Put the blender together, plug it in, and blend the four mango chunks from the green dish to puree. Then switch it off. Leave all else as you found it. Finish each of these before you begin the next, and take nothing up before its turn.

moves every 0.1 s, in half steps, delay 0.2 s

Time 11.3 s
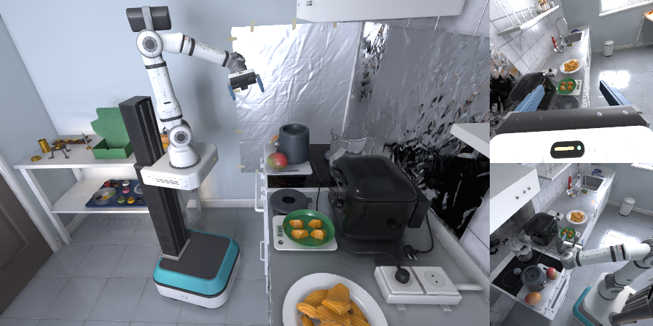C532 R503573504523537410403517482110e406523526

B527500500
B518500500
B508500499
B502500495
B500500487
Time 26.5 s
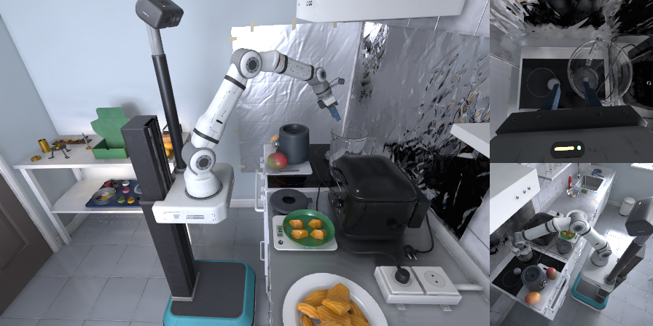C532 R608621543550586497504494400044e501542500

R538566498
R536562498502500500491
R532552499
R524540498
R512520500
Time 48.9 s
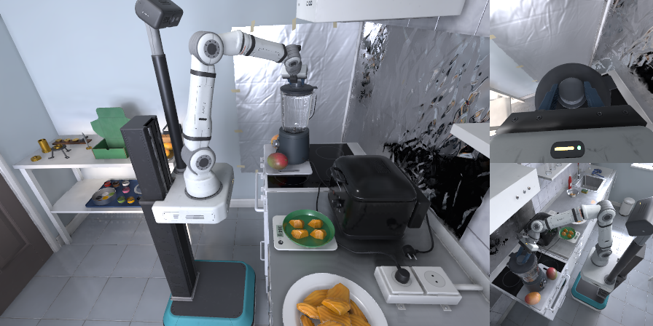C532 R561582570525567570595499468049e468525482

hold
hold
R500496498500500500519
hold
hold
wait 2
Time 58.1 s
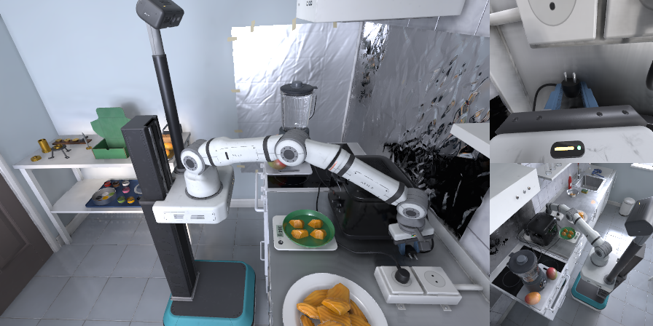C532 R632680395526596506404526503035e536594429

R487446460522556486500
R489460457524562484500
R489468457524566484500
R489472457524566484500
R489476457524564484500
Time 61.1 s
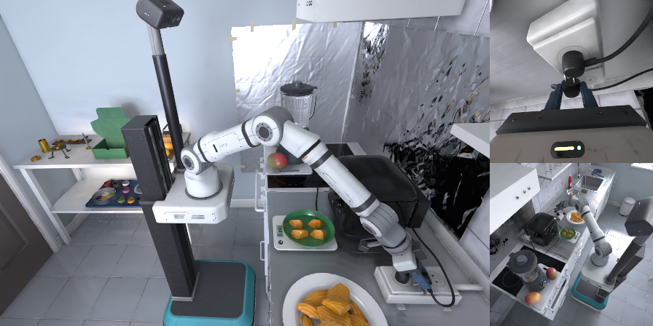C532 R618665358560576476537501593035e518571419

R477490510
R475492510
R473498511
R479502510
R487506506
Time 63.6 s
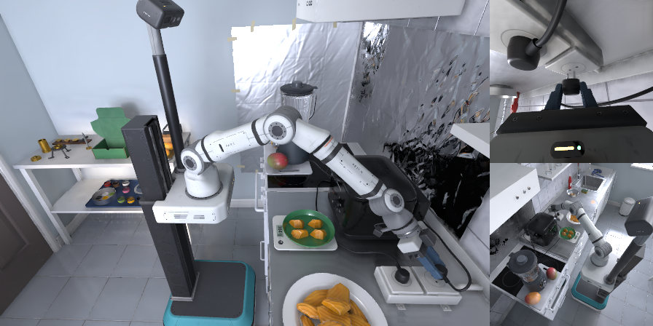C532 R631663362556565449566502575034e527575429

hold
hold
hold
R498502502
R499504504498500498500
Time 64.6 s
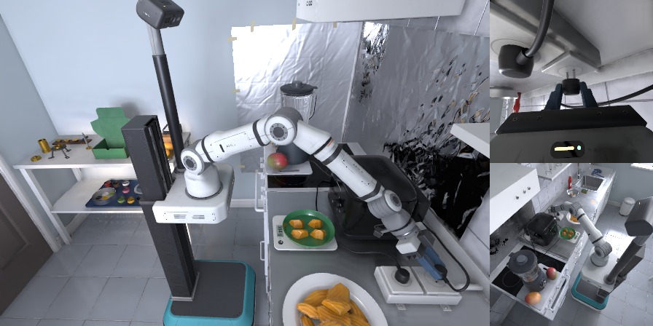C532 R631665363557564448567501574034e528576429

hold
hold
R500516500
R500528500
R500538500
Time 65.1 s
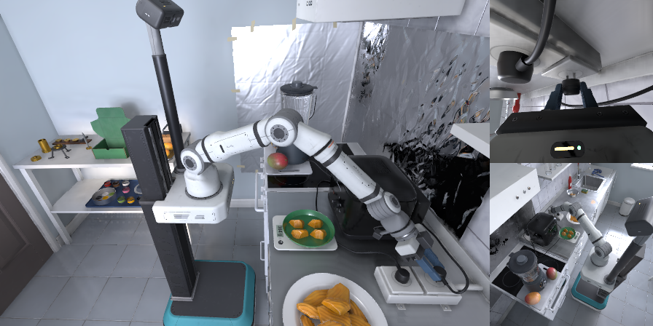C532 R631666363557564448567501574034e529577429

R500546500
R500552498
R500560500
R500560500
hold
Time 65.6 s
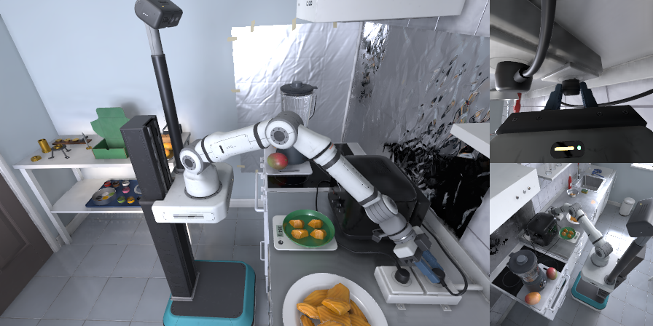C532 R631669363558561446568500573034e530580429

hold
hold
R500534500
R500518500
R500506500
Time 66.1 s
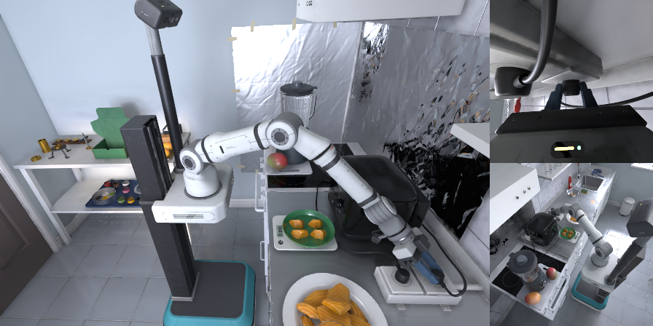C532 R631670363558561446568501573034e530581429

R498498500
R498496500
hold
R498496500502498500500
hold
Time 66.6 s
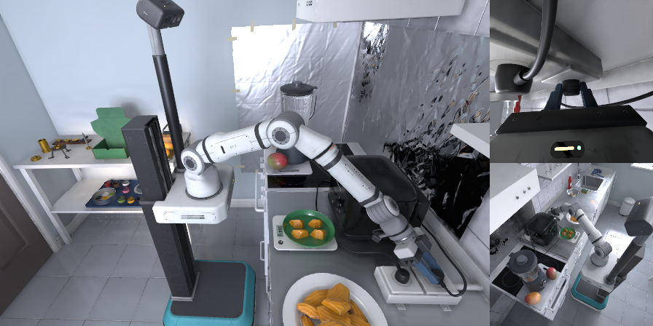C532 R631670363556564447568501573034e529579429

hold
R498496500500498500518
hold
hold
hold
hold
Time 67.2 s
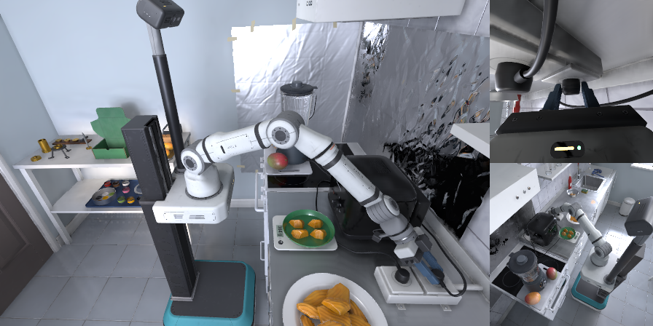C532 R631669363557564447568501574043e529579429

hold
hold
R500466500
R494432503500500502500
R467410508497498507500
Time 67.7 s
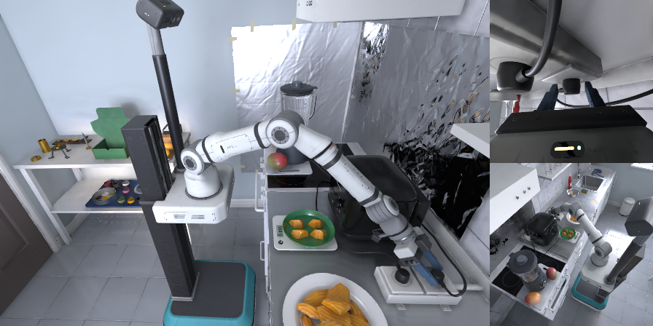C532 R631669363557564448567501574052e529579429

R434416515494496513500
R415420526491492520500
R409424540490490522500
R410428554486486525500
R411432562484484525500
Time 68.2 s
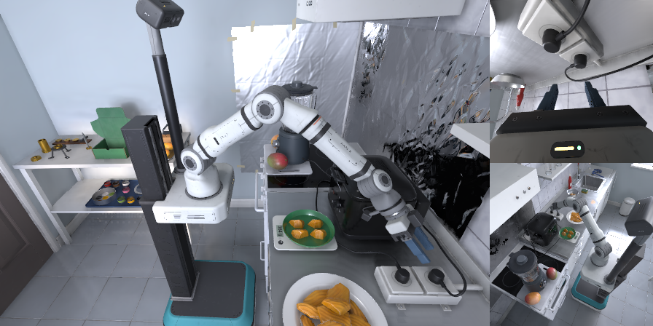C532 R618647367552567447563511577052e519560434

R416434569484480527500
R422434576482478527500
R425436582480474528500
R427440585480472528500
R430442589480470528500
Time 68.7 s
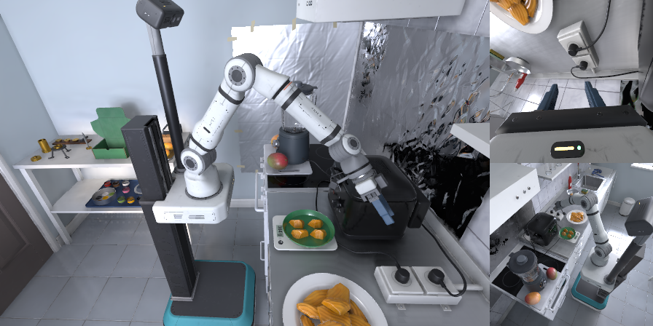C532 R596629385547569445544536582052e499539447

R434442590478466528500
R437442594478464528500
R439444597478462528500
R442446599476460526500
R446446600476456524500
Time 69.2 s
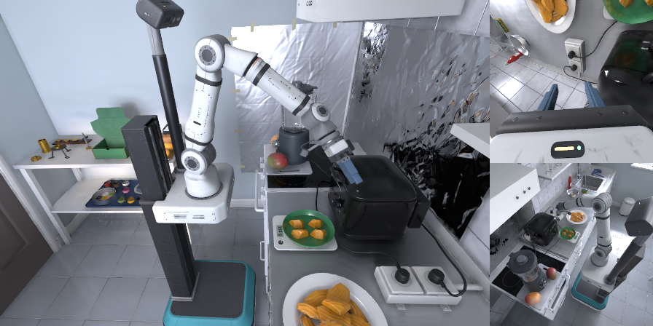C532 R579613408547570445508558581052e476527462

R449446604476454524500
R451448606474452525500
R453450607473450523500
R455450609473448521500
R458452611473446521500
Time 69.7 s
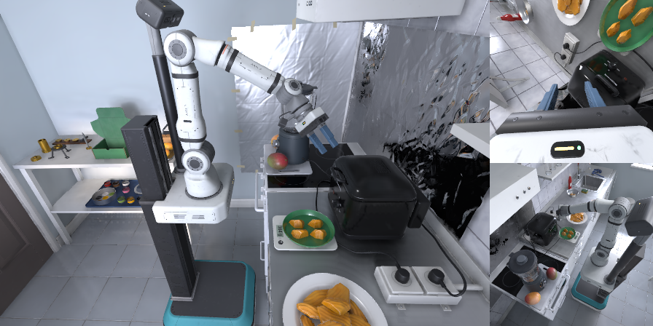C532 R565599435553568450464572560052e451523470

R460452612473444521500
R465454615473442519500
R467454617472440517500
R467456619472438515500
R470458621472438515500
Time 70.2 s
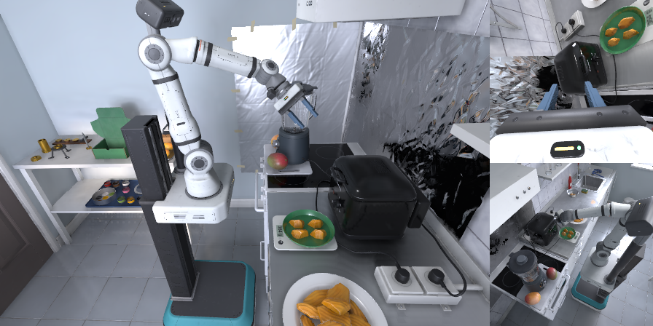C532 R555587464564567462433572515052e430524467

R472458622472438515500
R476460624472438515500
R479462625472438515500
R483464627470440513500
R487466628470442513500
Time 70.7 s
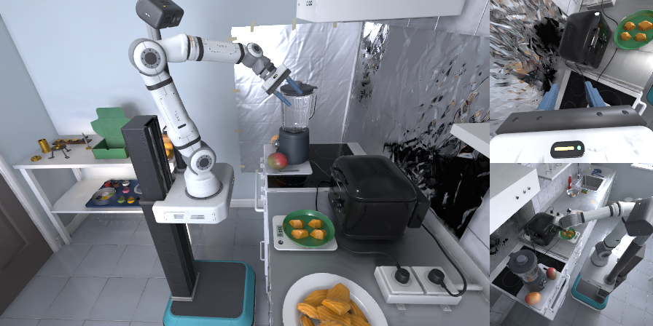C532 R547576495570569482431559458052e426526457

R491468629471444511500
R498470630473448511500
R504474629473450511500
R516480629473454509500
R528486627475460508500
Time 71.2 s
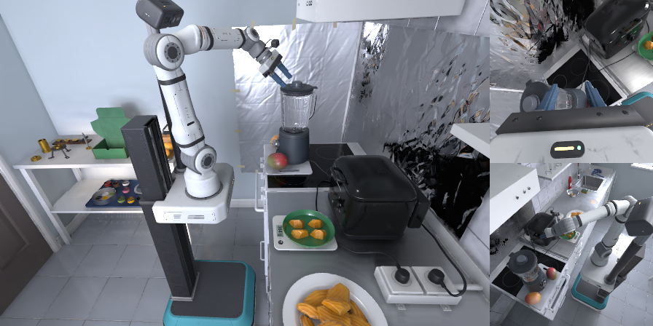C532 R544568528567574497457536417052e439524460

R543496621477468508500
R559506610479472508500
R580518590481478507500
R594528567483486507500
R602536542485492507500
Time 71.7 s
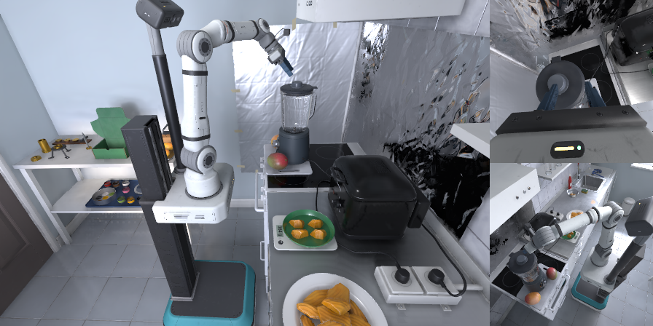C532 R554566559561579501484513402052e458524482

R601542522487496506500
R582544506490498504500
R555542499
R524526496
R506508497
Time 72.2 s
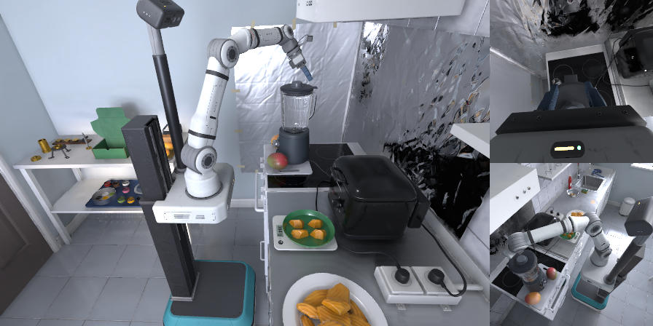C532 R578577567556582494489500401052e479533502

hold
hold
R516522499
R530542499500498500492
R536550498
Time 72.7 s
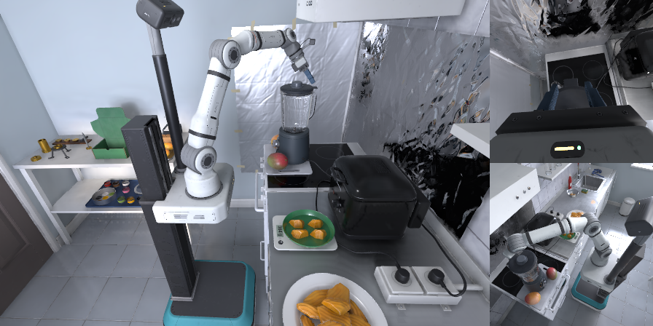C532 R580580567557582494489501401052e481534503

R528540499
R514520498
hold
hold
R498500500500500500460
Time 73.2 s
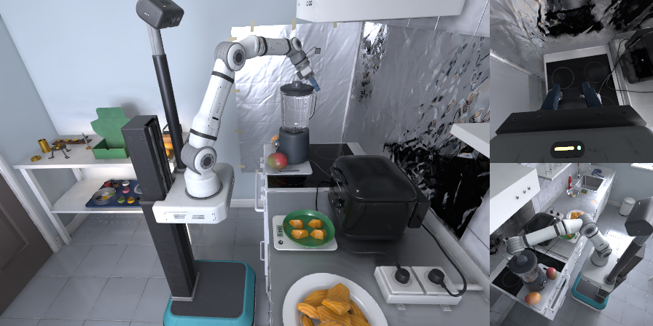C532 R587589566557582495490501401044e486536505

R498500500500500500460
R500498500500500500460
R500498500500500500463
hold
hold
R500496500
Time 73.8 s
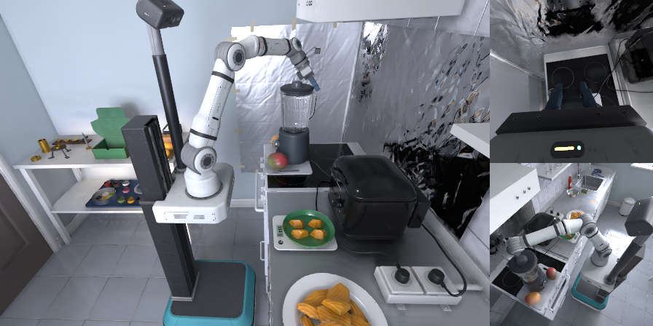C532 R587589566557582495490501401033e486536505

R500480500
R500460500
R498448498
R498450498
R498468500
R500488500
hold
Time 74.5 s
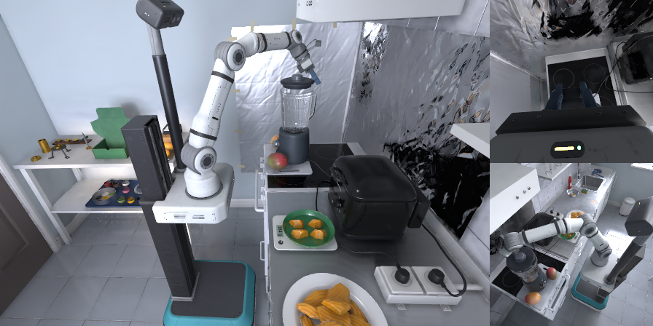C532 R587580566557582495490501401033e486536505

hold
R488498467
R479494435
R473490403
R473492389
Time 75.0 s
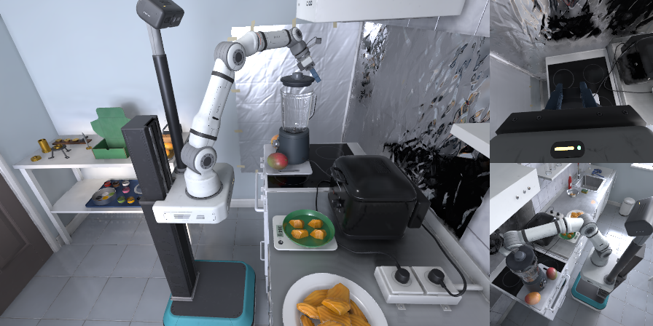C532 R587579564557582494490500401033e484535503

R478498384
R486504383
R500514382
R516526388498500500500
R539542404
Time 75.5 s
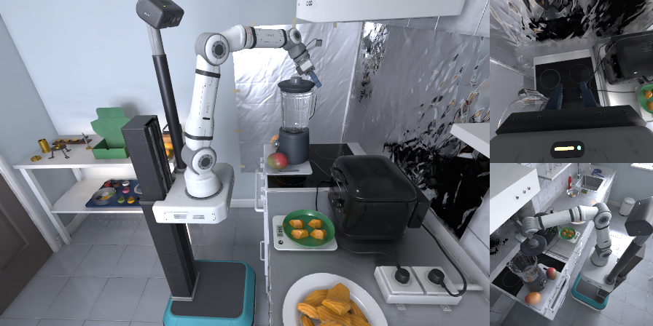C532 R581578536557582495490501400033e471526485

R560556425
R577572453
R585578475
R586582496
R585584508
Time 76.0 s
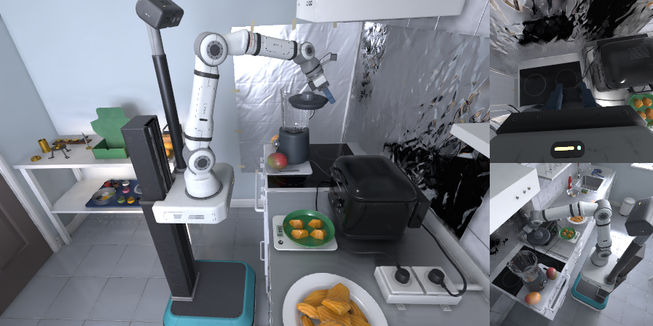C532 R592590513557582495490500400033e474526480

R582586519
R579588523
R576590528500498500500
R572590530
R568592533
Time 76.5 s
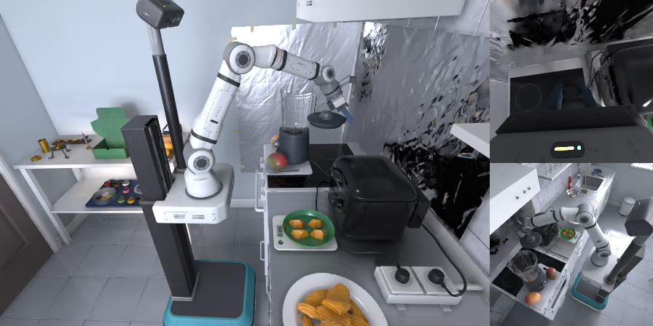C532 R614613515557582495490500400033e497536487

R565596536
R561600536
R556602533
R550606532
R543608529
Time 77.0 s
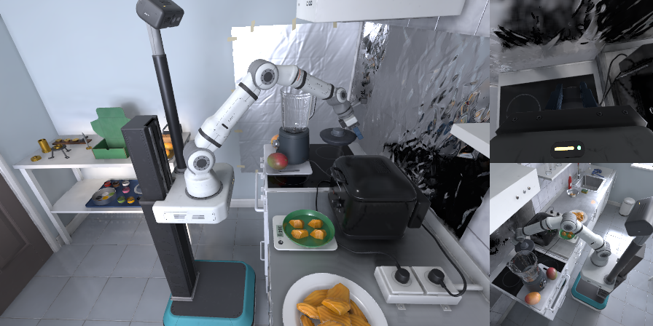C532 R632638522557582495491500400033e517553495

R535612527
R528614522
R519612515
R512604510
R503580508
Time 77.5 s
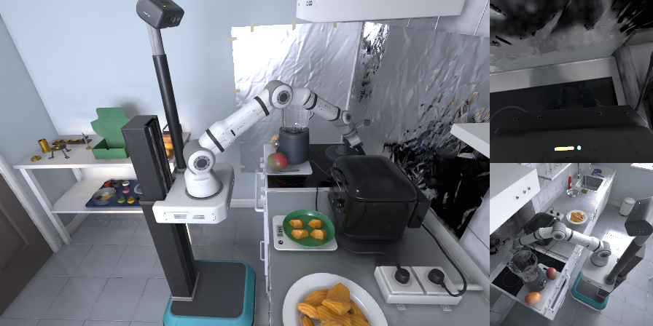C532 R642667528557582495491500400033e532575501

R499558504500500498519
R498528502
hold
hold
hold
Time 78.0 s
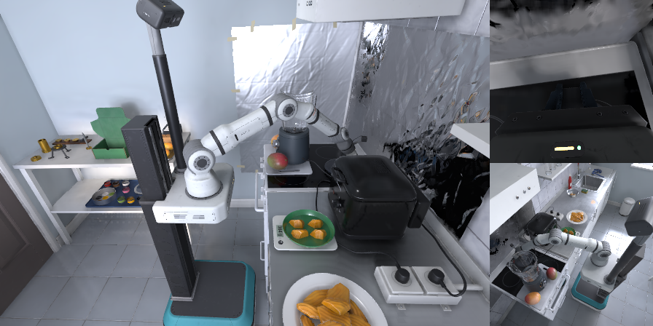C532 R644686530558582495491500400037e537587504

hold
hold
hold
R488468500
R476432500500498500500
R465398500502496498500
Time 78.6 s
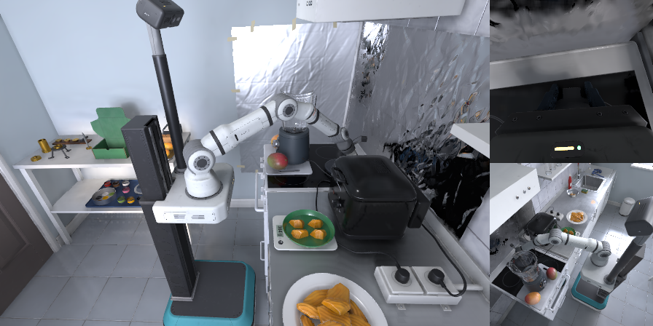C532 R644686530557582495491500400052e537587504

R459386497501494496500
R456382489499490494500
R452386478499488492500
R445392461499490492500
R440402447497490492497
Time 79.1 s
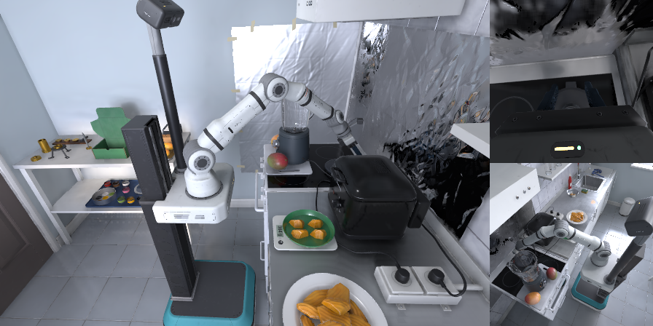C532 R634658528561579499497500400052e526565500

R436412436497490492497
R434422424497490492500
R433434416497492492500
R432446408495492493500
R431456404495494493500
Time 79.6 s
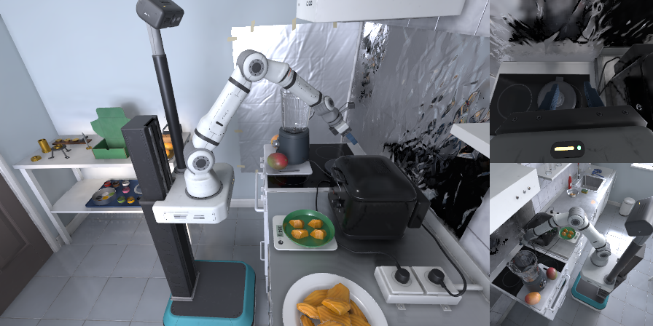C532 R618635512567574503507498400049e506542488

R430464400495496493500
R432474398495496495500
R434480396495498495500
R433488392495500495500
R433496392495502497500
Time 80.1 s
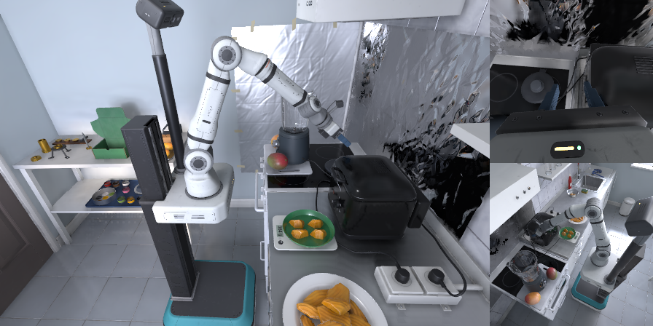C532 R600624487571570504512494401049e485529476

R435502389495504497500
R437508389496504499500
R437516389496506501500
R437522389496508501500
R439528391498510502500
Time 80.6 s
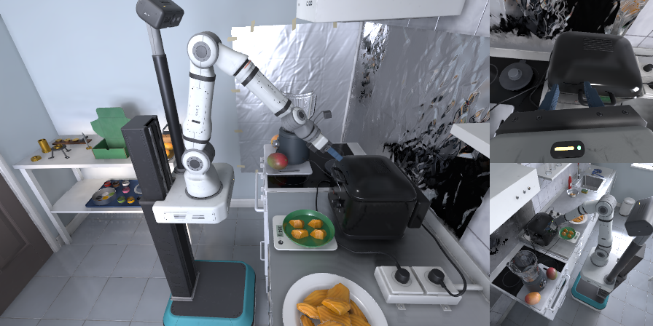C532 R582624458574568500509490401049e469525468

R441534390499512504500
R441544392501514506500
R444554396503514508500
R447566401506514509500
R452578411508514513500
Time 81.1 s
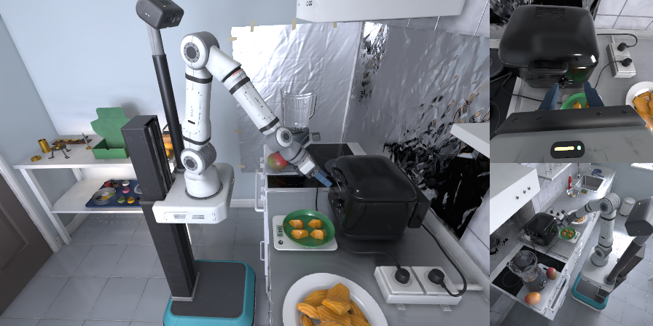C532 R566633430571570493500491400049e466524463

R462594429511510514500
R471602448513506514500
R483592472510502511500
R494572491505500507500
R498540500
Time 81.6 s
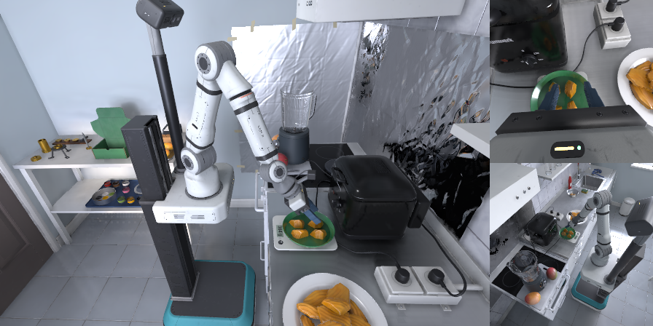C532 R556656411563578495493500400049e479530447

hold
hold
hold
R512530508500508500497
R524558512500514500496
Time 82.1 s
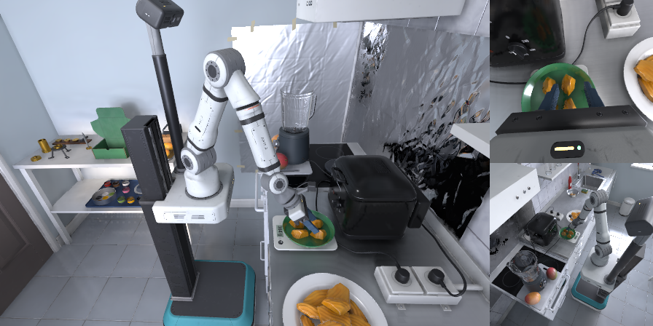C532 R555663411561579496493501400049e485534440

R530566507500512500500
R528552499
R516530497
hold
hold
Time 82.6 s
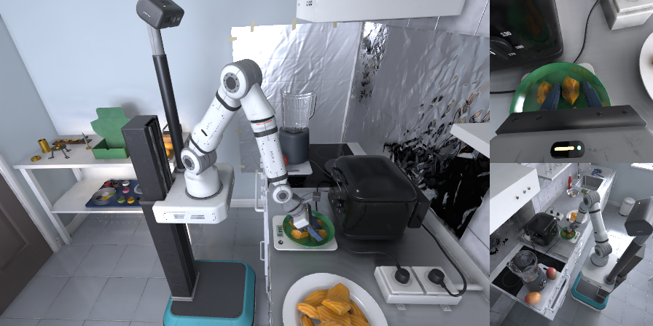C532 R561676412561579491485500401045e497541436

R500502500500500500497
hold
R498502500500500502497
hold
R498502500500500500497
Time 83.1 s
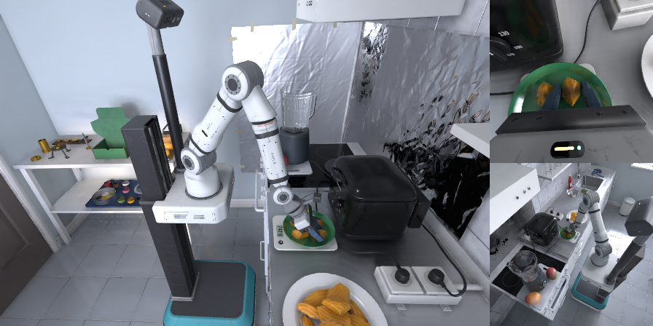C532 R562676412561578491485501401039e498543436

hold
R500502498500500500497
hold
hold
hold
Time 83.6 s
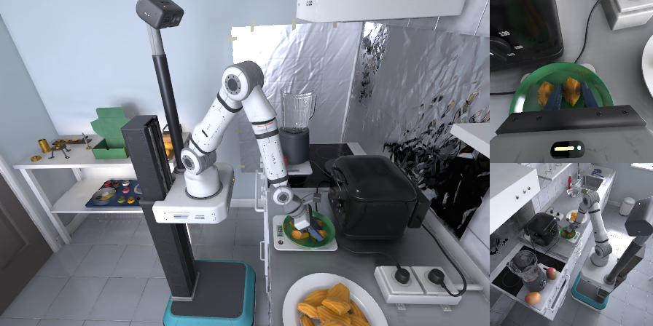C532 R562676412562578492486501401035e498543436

R498468498498500502500
R498430500498500500500
R500398514493500495500
R501386532490498491500
R503388554488494490500
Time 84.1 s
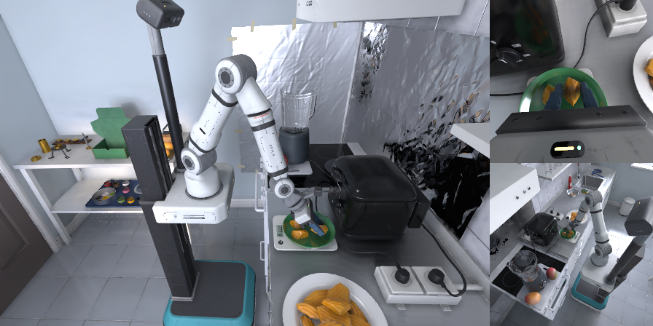C532 R561667412562578491486500401035e493538439

R502396571488490490500
R504404583490488489500
R505408588490488489500
R504414595492486491500
R502418599494486491500
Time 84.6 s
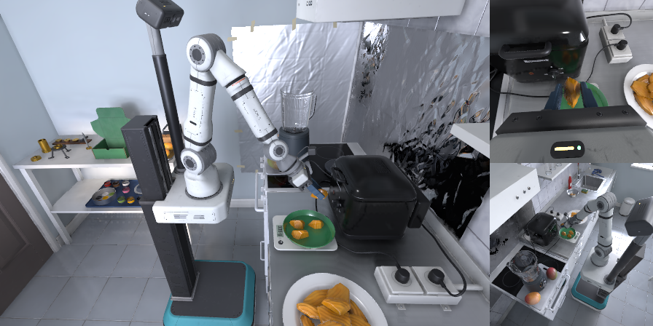C532 R562640429569571488492491401035e471526459

R503422601496486490500
R505426605496484490500
R506428607498482490500
R504430609501482492500
R504434609501484494500
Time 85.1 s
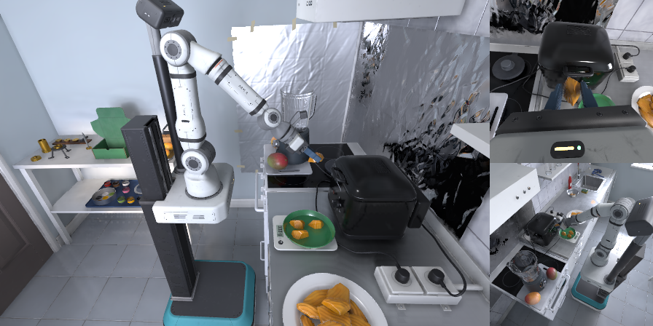C532 R563618455576565494504485401035e448522470

R504436609503484493500
R504438611505482495500
R505440615506482497500
R504442617506482501500
R504442619506482501500
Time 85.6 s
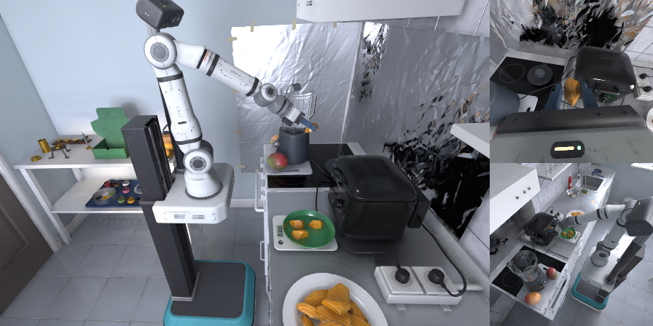C532 R564601483580560506517486402035e435524469

R502444619506482501500
R502448621507482503500
R505450623507482505500
R505452623507484505500
R503456623507484505500
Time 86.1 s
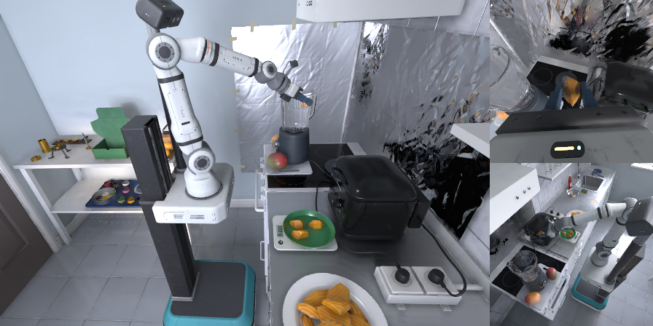C532 R564586514577561520532491406035e436523465

R501460624507484505500
R503466625505484505500
R503474627503486508500
R503490627504486510500
R503508623502486510500
